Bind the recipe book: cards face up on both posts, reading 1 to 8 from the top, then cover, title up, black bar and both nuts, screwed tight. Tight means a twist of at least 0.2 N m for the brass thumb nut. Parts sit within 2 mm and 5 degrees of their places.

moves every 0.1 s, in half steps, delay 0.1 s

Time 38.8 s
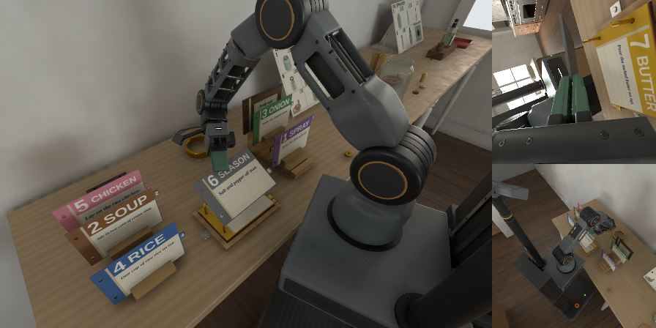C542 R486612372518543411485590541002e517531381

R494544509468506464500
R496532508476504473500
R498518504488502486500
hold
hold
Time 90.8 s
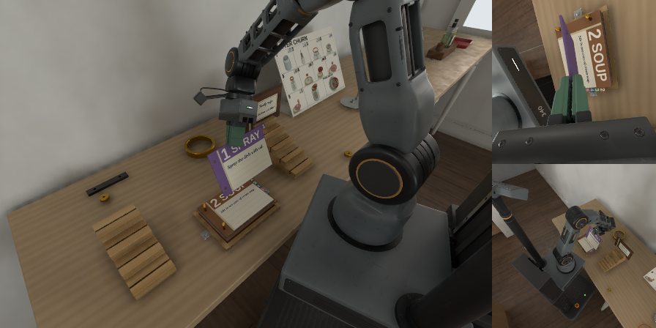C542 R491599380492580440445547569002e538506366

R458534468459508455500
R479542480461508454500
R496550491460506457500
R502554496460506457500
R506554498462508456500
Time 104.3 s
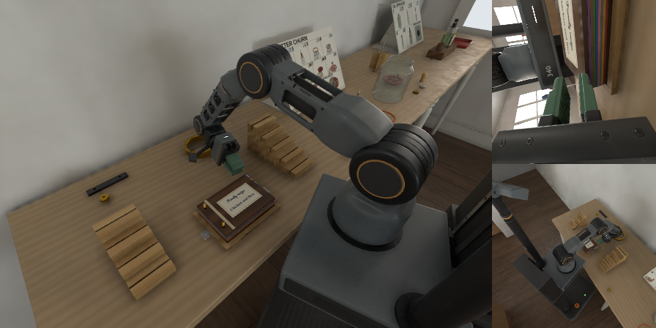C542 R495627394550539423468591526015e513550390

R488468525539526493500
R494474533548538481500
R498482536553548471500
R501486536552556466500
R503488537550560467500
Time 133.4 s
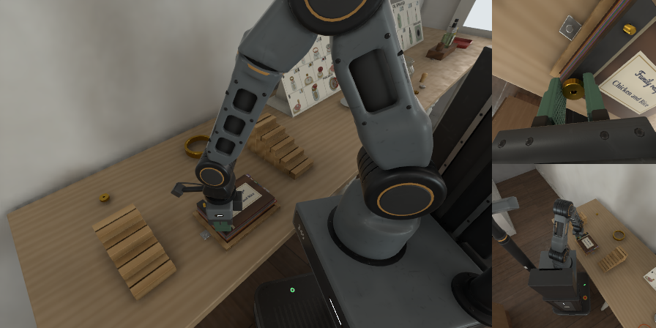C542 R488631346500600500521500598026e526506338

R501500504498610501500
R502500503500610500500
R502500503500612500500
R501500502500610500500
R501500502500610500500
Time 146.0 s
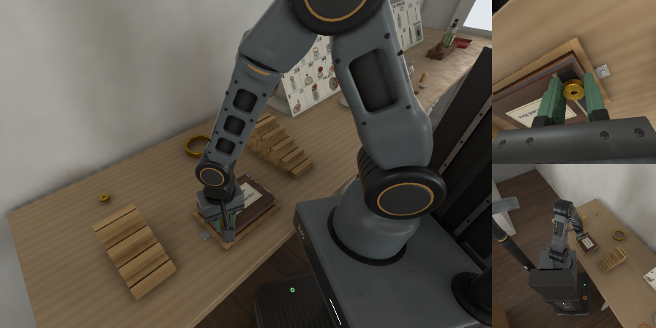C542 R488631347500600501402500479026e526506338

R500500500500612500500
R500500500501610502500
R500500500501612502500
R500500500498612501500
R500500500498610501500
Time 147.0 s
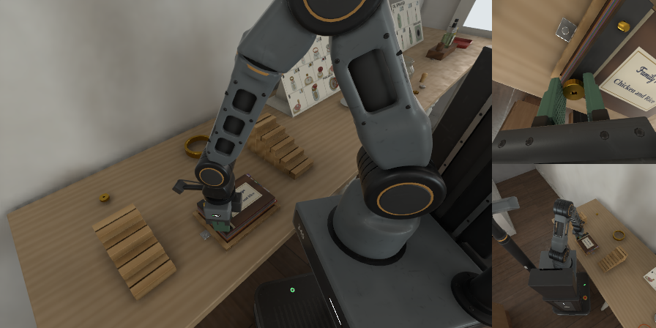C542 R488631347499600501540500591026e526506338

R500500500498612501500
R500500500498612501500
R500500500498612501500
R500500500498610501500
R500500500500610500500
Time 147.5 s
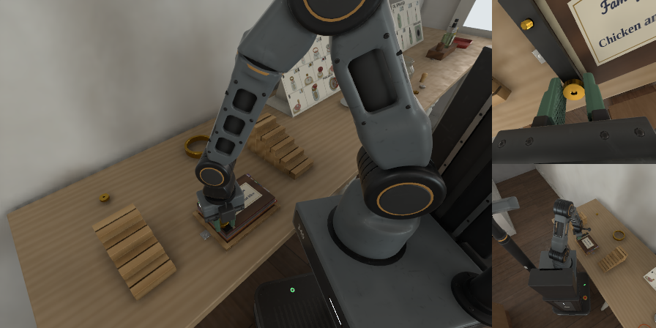C542 R488631347499600500598500521026e526506339

R500500500500610500500
R499500498499610503500
R499500498499610503500
R499500498500612500500
R499500498500612500510
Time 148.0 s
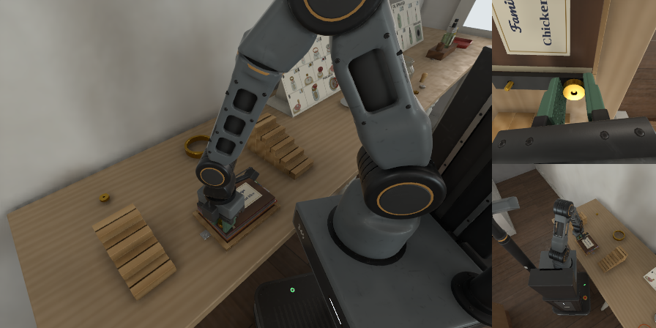C542 R488631347500600501560501420026e526506338

R500500500499610503509
R500500500499602503500
R500500500500562500500
R500500500500522500500
hold
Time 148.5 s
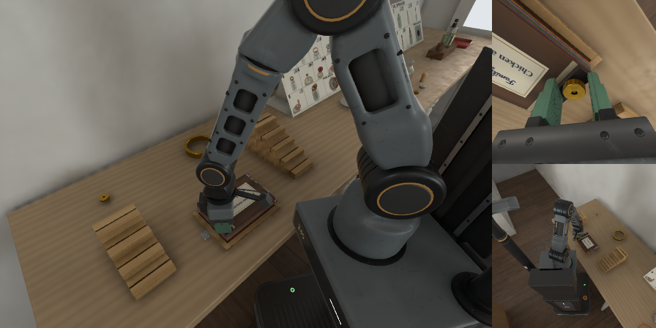C542 R488631347499600501504501400035e526506338

R500500500
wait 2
R500500500500456500500
R500500500502414499500
R500500500502398499500
R500500500499398498500
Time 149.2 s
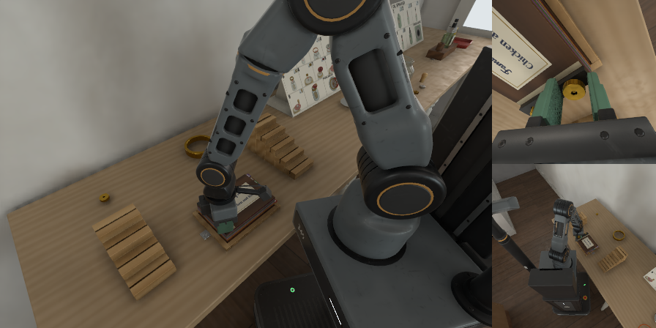C542 R488631347499600501544501410035e526506338

R500500500499398498500
R500500500500398500500
R500500500500396500500
R500500500502398499500
R500500500502398499500
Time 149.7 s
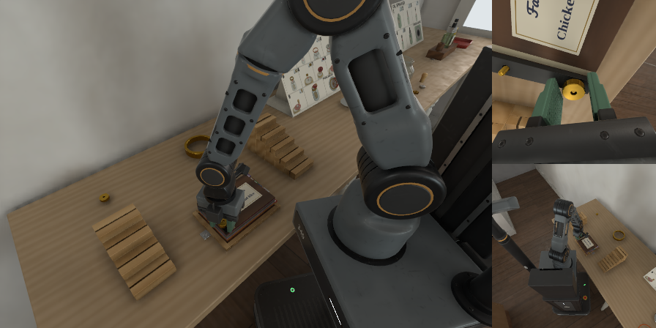C542 R488631347499600500599501485035e526506338

R500500500500396500500
R500500500500398500500
R500500500500398500500
R500500500502398499500
R500500500502396499500
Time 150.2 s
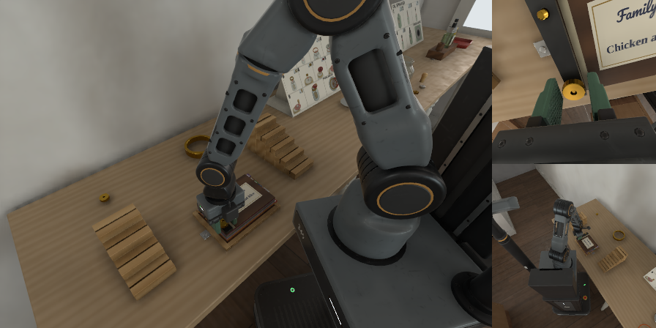C542 R488631347499600500568500573035e526506338

R500500500499398498500
R500500500499396498500
R500500500502398499500
R500500500502398499500
R500500500500400500500
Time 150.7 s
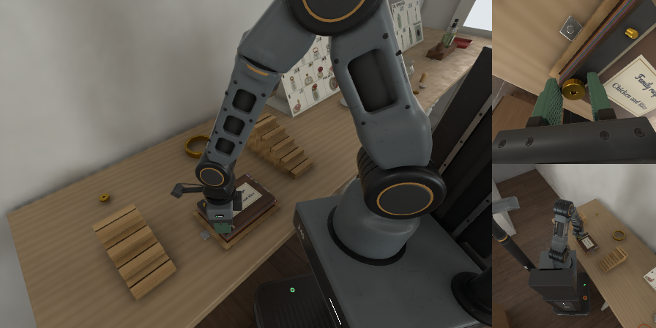C542 R488631347500600501479499598035e526506338

R500500500500398500465
R500500500500396500500
R500500500500404500500
R498500501500440500500
R500500500
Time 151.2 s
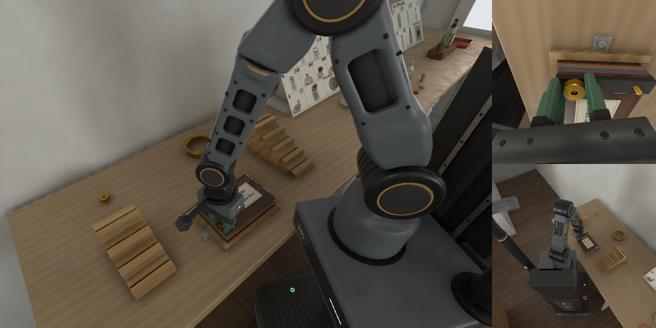C542 R488631347499600500410499544026e526506339

hold
R500500500500500500500
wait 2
R500500500500546500500
R500500500500592500500
R500500500500608500500
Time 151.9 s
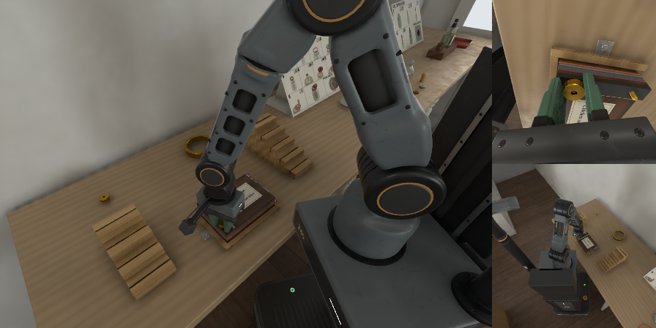C542 R488631347499600500421499561025e526506339

R500500500500610500500
R500500500500612500500
R500500500500610500500
R500500500500610500500
R500500500499612503500
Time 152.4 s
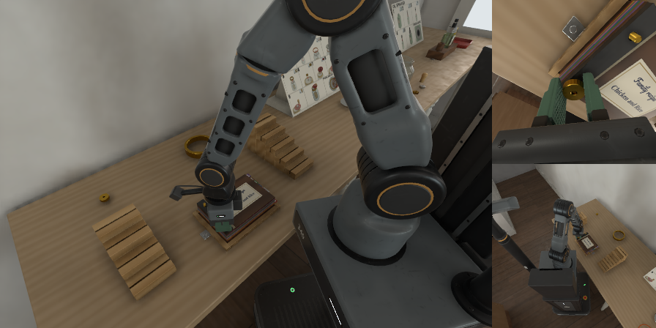C542 R488631347500600500512500599025e526506338

R500500500499610503500
R500500500498608501500
R500500500498596501500
R500500500500582500500
R500500500500576500500
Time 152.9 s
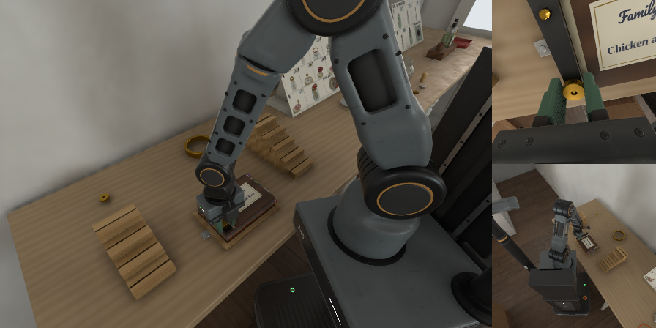C542 R488631347499600501588500547025e526506338

R500500500500574500500
R500500500498574501500
R500500500498572501500
R500500500500554500500
R500500500500536500500
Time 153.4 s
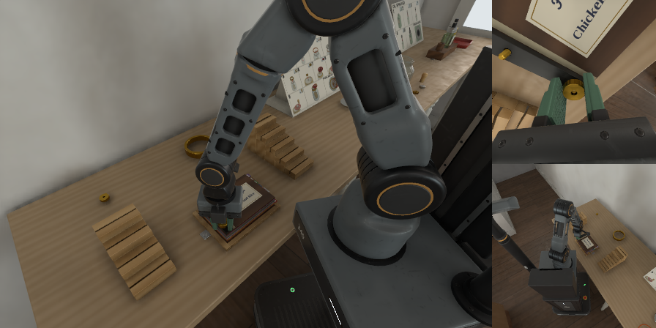C542 R488631347499600500598501482026e526506339

R500500500500528500500
R500500500501526502500
R500498500501524502500
R500498500500524500500
R500500500500524500500
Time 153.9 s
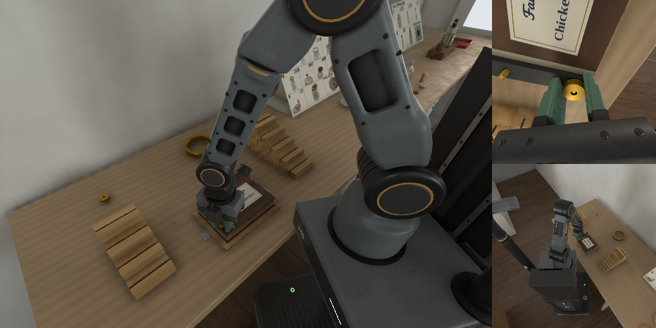C542 R488631347499600501591501458026e526506338

R500500500500524500500
R500500500500524500500
R500500500500526500500
R500500500500526500500
R500500500500492500500
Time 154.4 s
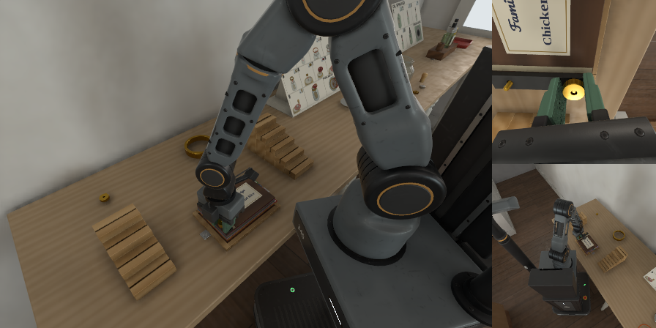C542 R488631347499600501578501437025e526506338

hold
hold
hold
hold
R500500500500514500500
R500500500500530500500
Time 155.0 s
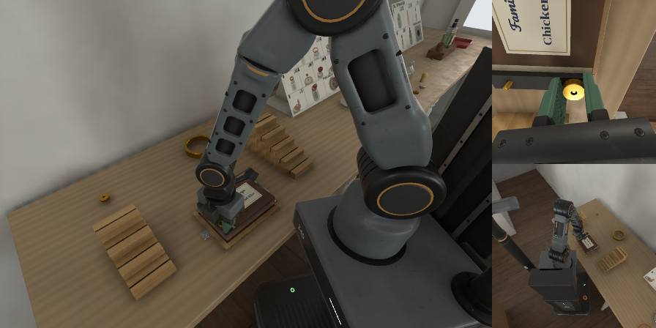C542 R488631347499600501582501442025e526506338

R500500500500534500500
R500500500500530500500
R500500500500518500500
hold
hold
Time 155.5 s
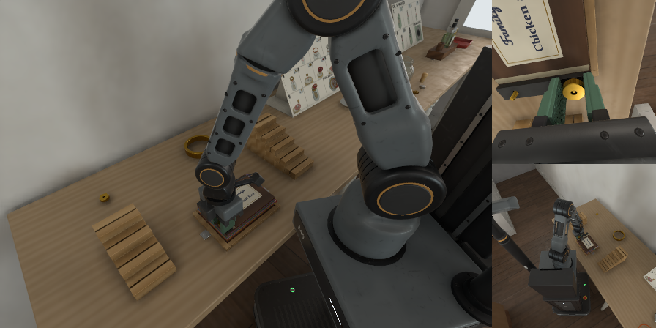C542 R488631347500600501567501426026e526506338

R500500500500518500500
R500500500500532500500
R500500500500534500500
R500500500500528500500
R500500500500518500500
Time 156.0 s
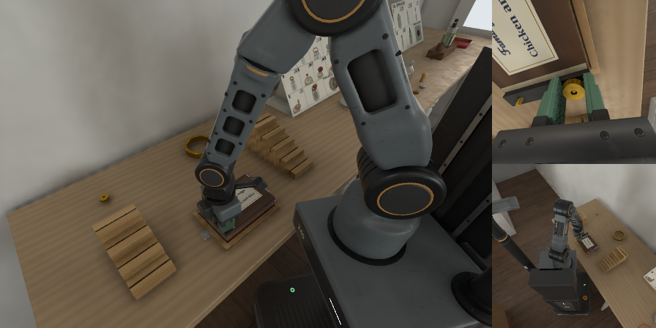C542 R488631347500600501550501414026e526506338

hold
hold
R500500500500502500500
R500500500500506500500
R500500500501506502500
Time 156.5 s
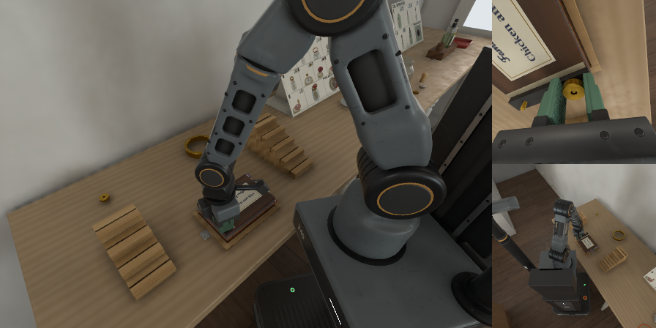C542 R488631347500600501544501410026e526506338

R500500500501504502500
R500500500500504500500
hold
hold
R500500500500506500500
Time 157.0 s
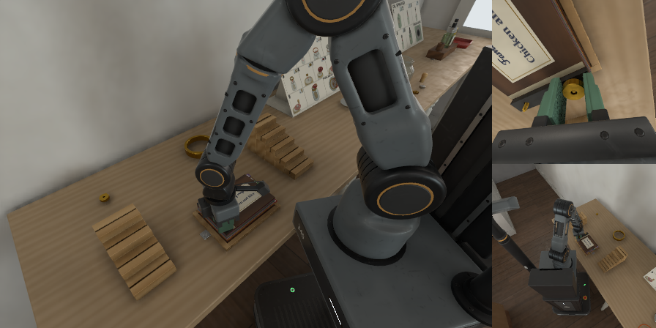C542 R488631347499600501541501409025e526506338

R500500500500510500500
R500500500500510500500
R500500500500508500500
hold
hold
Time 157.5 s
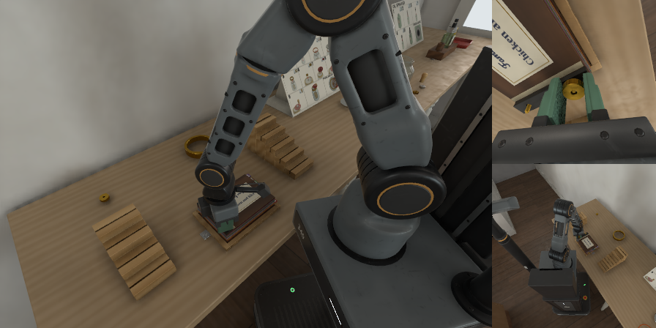C542 R488631347500600501535501407025e526506338

R500500500500506500500
R500500500500512500500
R500500500500512500500
R500500500500508500500
R500500500500506500500
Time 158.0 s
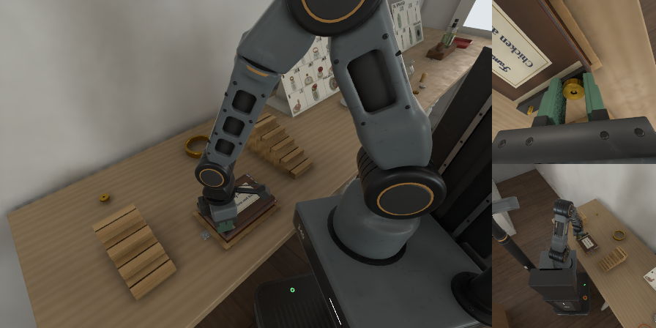C542 R488631347500600501530501405025e526506338

hold
hold
R500500500500502500510
hold
hold
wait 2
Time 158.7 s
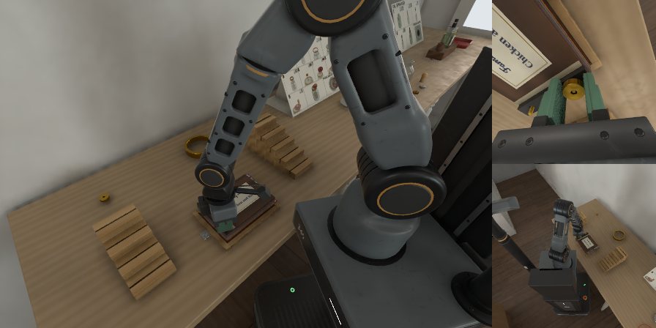C542 R488631347500600501528501404035e526506338

hold
R500496500500500500506
R498482501500496500500
R495466503501490502500
R481460508504470502500
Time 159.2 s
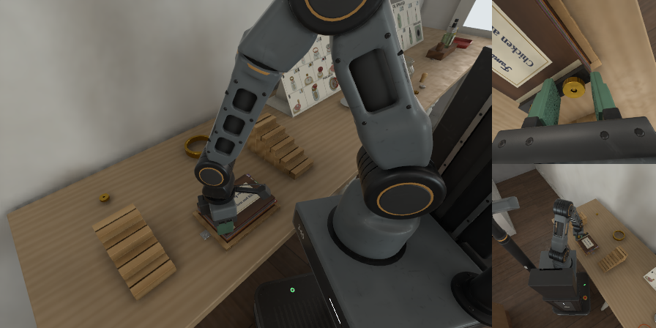C542 R487627347499600501531501405041e529504338

R465462512507446500500
R449474518509420499500
R438486523510404498500
R435492526512398496500
R432494525514396495500
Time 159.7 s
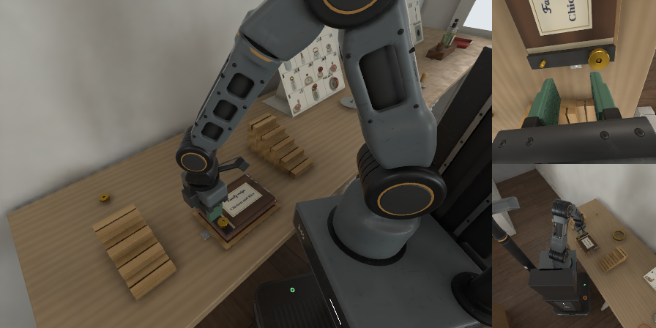C542 R475621351497600507583507444041e527506338

R434494524517398493500
R432494525518398490500
R432496525519398489500
R432498525519398489500
R434498524521400485500
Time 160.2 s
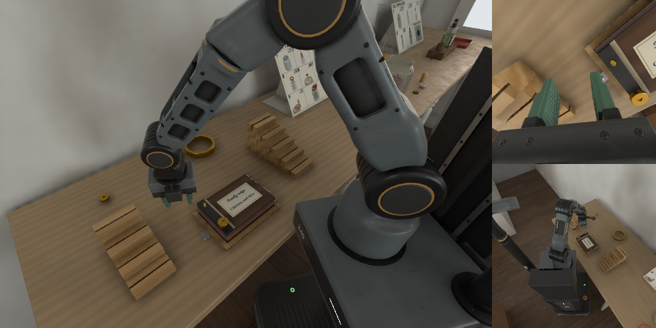C542 R455620359492598520589498546041e518512339

R432498525524400481500
R431500526525400480500
R429500527527400479500
R431502526529402475500
R431502526532404473500
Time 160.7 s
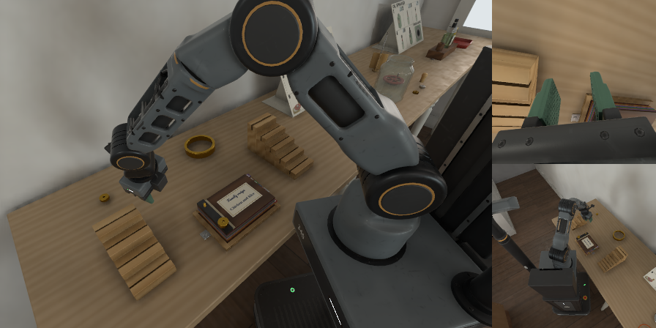C542 R438620366487594532523472593041e508521339

R428504526533406470500
R428504526533406467500
R429506527537408465500
R431508526537410462500
R428508526539412458500
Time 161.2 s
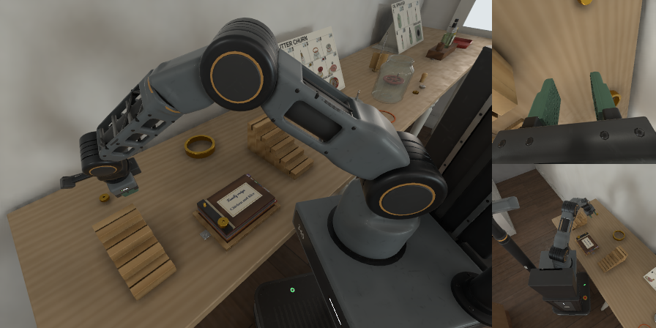C542 R419621373481586547435453560041e498535340

R427510528541414457500
R427512528544416455500
R429514527546422454500
R437522522539434458500
R451532517532448466500
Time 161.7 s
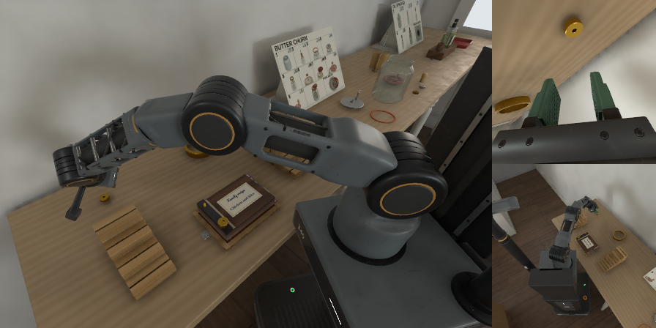C542 R399624381474575561404483479041e489558340

R472538512521468481500
R486538505509484492500
R494524502503494498500
hold
R500500500
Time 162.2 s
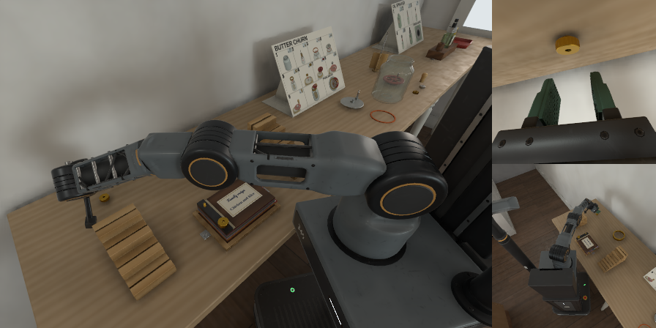C542 R393633383471571564409501458041e487570340

hold
hold
R500512500
R500524500
R502534499
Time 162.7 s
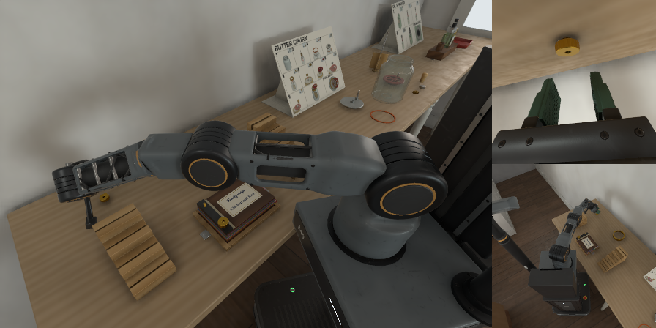C542 R393634383471571564409500458041e487572340

R502536499
R500528500
R500520500
R500510500
hold
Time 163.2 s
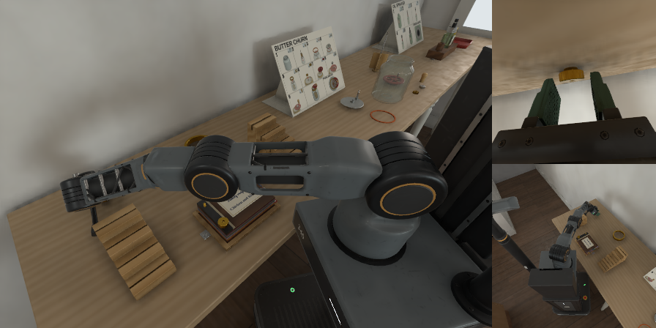C542 R394641383471571564409500458041e488579340

hold
R500500500500500500460
R500500500500500500460
R500500500500500500460
hold
R500500500500500500464
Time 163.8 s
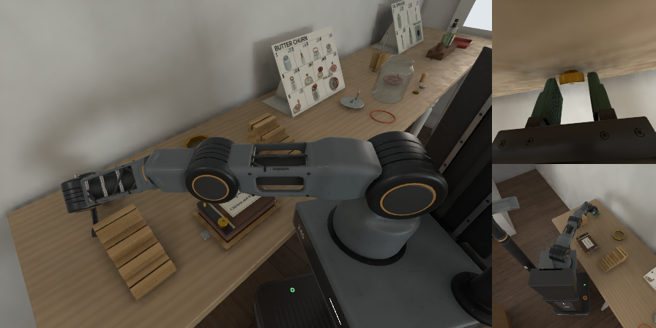C542 R393641383471571564409500458026e488579340

hold
hold
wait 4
R500478500
R503454501
R509432499
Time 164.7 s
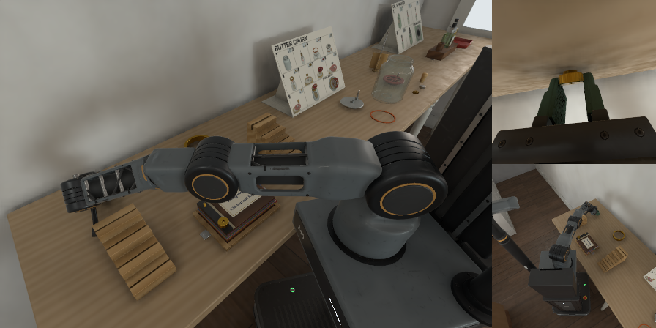C542 R393638383470570565409500458025e487573340

R522426497503502501500
R546436490506504501500
R572454484507504500500
R587466481509502499500
R597474479509502499500
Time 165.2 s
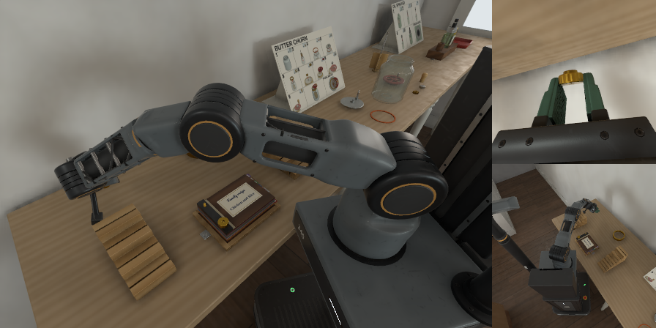C542 R406623380471567568409501460025e493543338

R604480479507500500500
R604484479506498501500
R603488477503498501500
R603492477502496499500
R603496477499494498500
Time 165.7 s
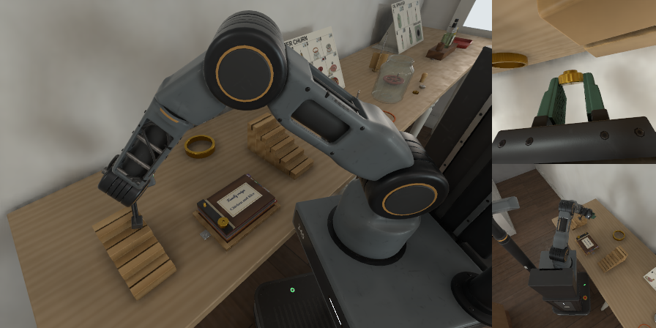C542 R437618373469564571410503457025e506522334

R603502477497494499500
R603506477494494499500
R601510477492492498500
R596512477491492497500
R584514481491494494500
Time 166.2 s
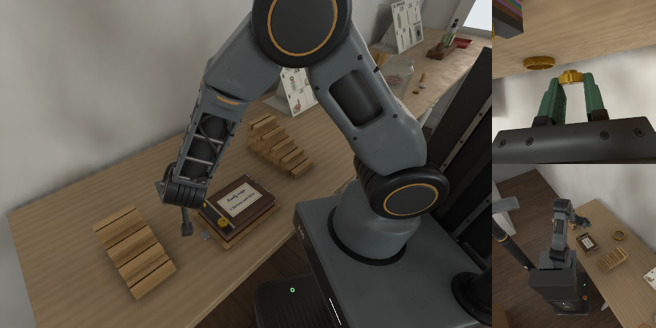C542 R465619367464568564413501451025e520510332

R556516486492496496500
R530516491
R512514496
R503510501
hold
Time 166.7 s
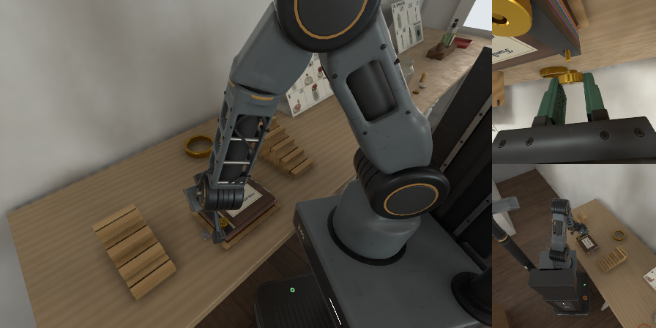C542 R473623364465571561414501449025e521509332

hold
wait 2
R500504500
R500510500
R498512501
R498510501
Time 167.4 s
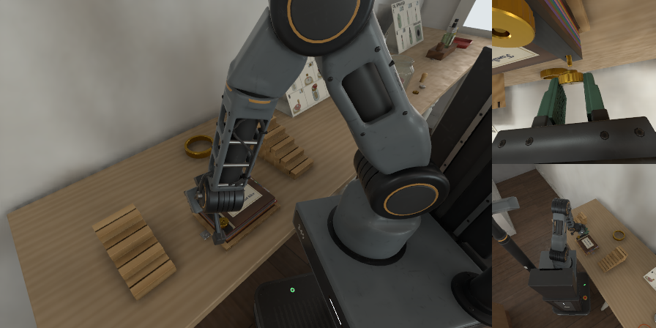C542 R473624365465571561414501449025e519510332

R500510500
R500512500
R500512500
R500510500
R500506500
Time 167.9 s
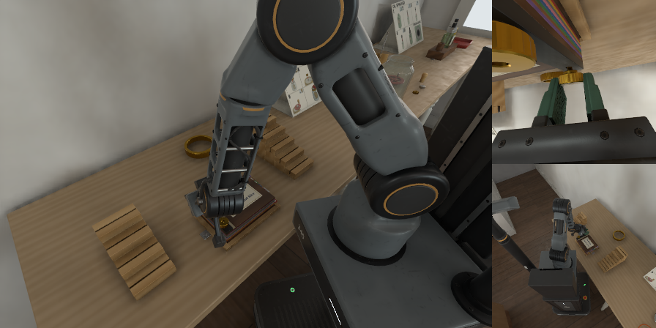C542 R473627365464570561414501449025e517512332

hold
hold
R500500500
hold
hold
hold
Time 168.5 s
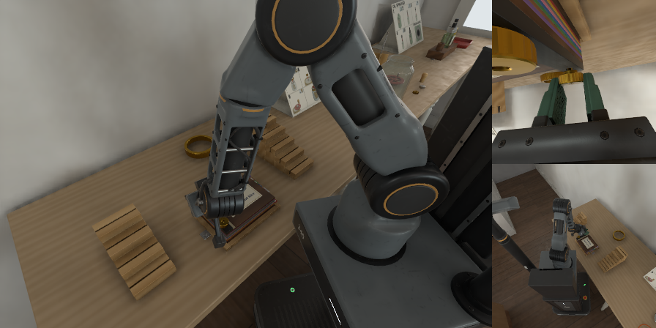C542 R473627365465571561414501449025e517512332

R498500501500500500510
hold
hold
hold
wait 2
R500502500495500496500
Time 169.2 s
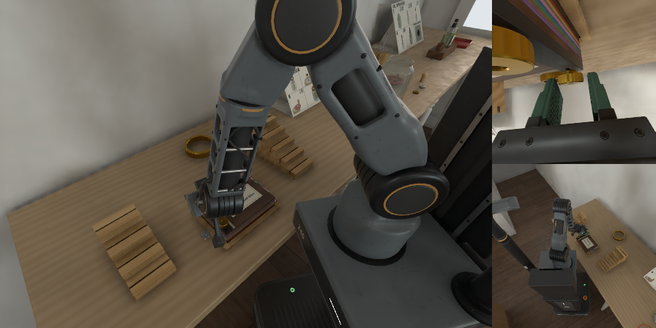C542 R473627365465570561414501449035e517512333

R502504503477500484500
R503504505464500476500
R503504501462500477500
R502504496465500481500
R503504493469500483500
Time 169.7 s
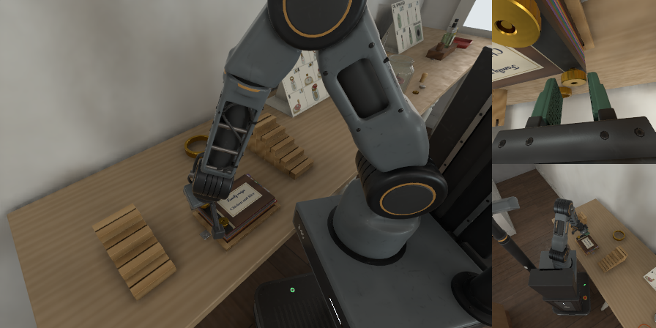C542 R473628365477588542414501449035e522509338

R504506495471500483500
R503506493473500482500
R504506492473500482500
R508506490467500481500
R509508489462498477500
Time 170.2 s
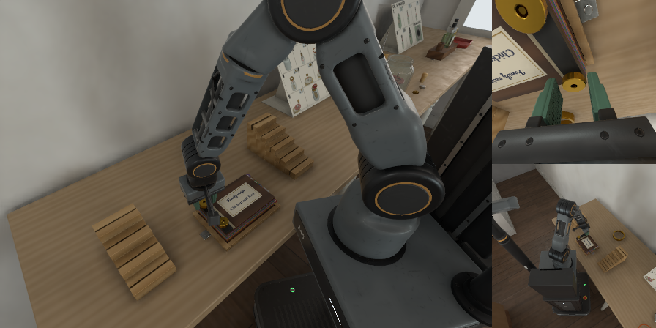C542 R474630363492598517414501449035e521510343

R505506489471482483500
R501502494487458492500
R502500499496446498500
R500500500499442498465
R500500500500458500500
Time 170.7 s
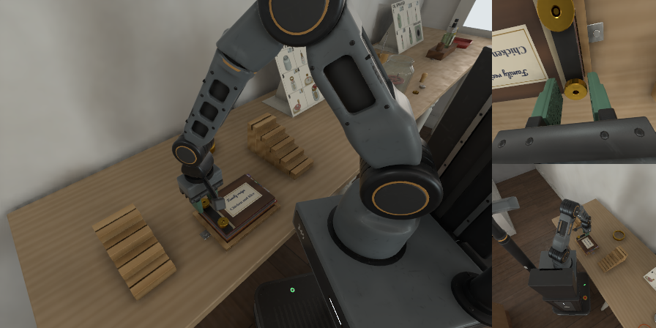C542 R475630362501600500433500426035e520511346

hold
hold
R500500500500500500500
hold
hold
